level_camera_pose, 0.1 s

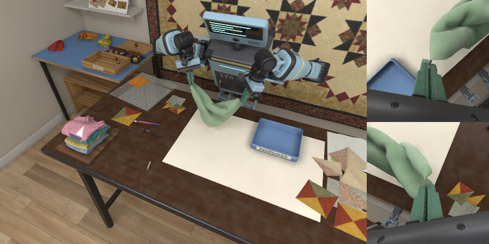R 32 657 1002, 17 97 -19, -98 15 -13, 2. L 266 662 868, -25 97 5, -16 -9 98, 1. Base. Camera 900, -1 68 74, 100 1 0
R508664501517597481402515487002 L566666467475597505484491598001 B500500500

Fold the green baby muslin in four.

R507666499516597481401514490005 L565669464476597504486492599000
